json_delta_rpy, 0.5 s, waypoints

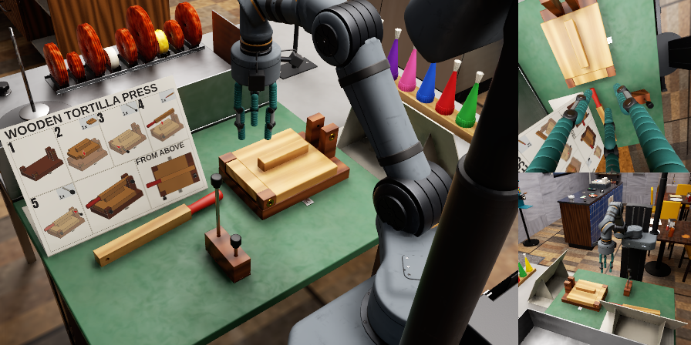R 605 -89 251, 1 -1 -100, -90 -45 0, 50. Base. Camera -216 499 993, 61 -45 -65, -58 -82 2

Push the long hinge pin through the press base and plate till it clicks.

{"arm": {"position": {"x": -73.4, "y": 142.6, "z": 32.0}, "rotation": {"roll": 0.6, "pitch": 0.8, "yaw": 18.5}}, "base": {"forward": 0.0, "left": -0.2, "turn_left": 0.0}}
